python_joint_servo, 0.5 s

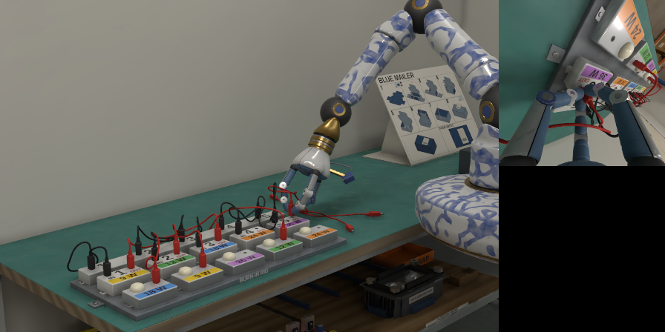R joints 20 51 54 122 -34 12 -42, 413 301 59, 1 57 -82, -3 82 57, 3, tips 0 -5 143, 11 6 145, -11 3 145. Torso joints 491. Base. Camera -798 1572 599, 71 -66 -24, -69 -73 -2
arm.servo_j([0.347, 0.891, 0.947, 2.125, -0.592, 0.207, -0.729])
arm.gripper.move(0.003)
arm.move_thumb(0.000, -0.005, 0.143)
arm.move_index(0.011, 0.006, 0.145)
arm.move_middle(-0.011, 0.003, 0.145)
torso.move(0.491)
base.move(0.000, 0.000, 0.000)

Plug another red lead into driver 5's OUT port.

arm.servo_j([0.331, 0.895, 0.933, 2.118, -0.593, 0.207, -0.725])
arm.gripper.move(0.000)
arm.move_thumb(0.000, 0.002, 0.139)
arm.move_index(-0.003, -0.002, 0.137)
arm.move_middle(0.003, -0.002, 0.137)
